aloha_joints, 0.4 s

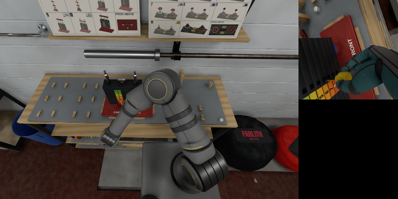R joints -27 52 45 120 -106 78 -63, 365 298 145, 97 20 -10, 0 -43 -90, 17, tips 13 23 105, 18 51 106, 4 53 105. Torso joints 589. Base. Head 0 57. Camera 14 165 786, 54 0 -84, 0 -100 0
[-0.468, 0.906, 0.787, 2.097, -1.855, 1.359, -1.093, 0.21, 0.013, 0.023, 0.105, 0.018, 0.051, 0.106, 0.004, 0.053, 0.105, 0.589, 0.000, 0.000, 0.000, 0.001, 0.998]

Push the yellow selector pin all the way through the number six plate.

[-0.463, 0.907, 0.780, 2.089, -1.862, 1.350, -1.100, 0.01, 0.014, 0.036, 0.102, 0.017, 0.043, 0.103, 0.004, 0.049, 0.103, 0.589, 0.000, 0.000, 0.000, 0.001, 0.998]
